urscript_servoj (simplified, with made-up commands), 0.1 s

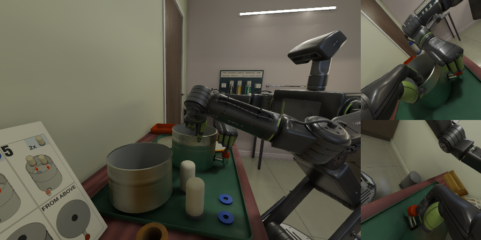R joints 93 42 -89 113 102 -55 -24, 403 -38 87, 10 1 -99, -1 100 1, 0, tips 21 44 80, 18 41 121, 6 44 75, -10 40 67, -22 39 60. L joints 84 8 -60 50 114 -89 -67, 530 -36 151, -8 -25 -97, 32 91 -26, 0, tips 17 -41 123, 25 -54 125, 8 -52 122, -10 -43 56, -22 -42 51. Torso joints 317. Base. Camera 766 503 359, -28 -93 -23, -96 28 1
right: servoj([1.6225, 0.7315, -1.5477, 1.9770, 1.7812, -0.9642, -0.4176])
right: rq_move(255)
right: set_thumb([0.021, 0.044, 0.080])
right: set_index([0.018, 0.041, 0.121])
right: set_middle([0.006, 0.044, 0.075])
right: set_ring([-0.010, 0.040, 0.067])
right: set_little([-0.022, 0.039, 0.060])
left: servoj([1.4619, 0.1477, -1.0390, 0.8644, 1.9963, -1.5480, -1.1615])
left: rq_move(255)
left: set_thumb([0.017, -0.041, 0.123])
left: set_index([0.025, -0.054, 0.125])
left: set_middle([0.008, -0.052, 0.122])
left: set_ring([-0.010, -0.043, 0.056])
left: set_little([-0.022, -0.042, 0.051])
set_torso([0.317])
set_base([0.000, 0.000, 0.0000])

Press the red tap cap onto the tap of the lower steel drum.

right: servoj([1.6185, 0.7355, -1.5494, 1.9760, 1.7830, -0.9787, -0.4213])
right: set_index([0.017, 0.048, 0.124])
left: servoj([1.4573, 0.1429, -1.0419, 0.8539, 1.9932, -1.5492, -1.1708])
left: set_thumb([0.016, -0.073, 0.106])
left: set_index([0.018, -0.031, 0.113])
left: set_middle([0.004, -0.039, 0.114])
left: set_ring([-0.011, -0.043, 0.055])
set_base([0.000, 0.000, -0.0001])
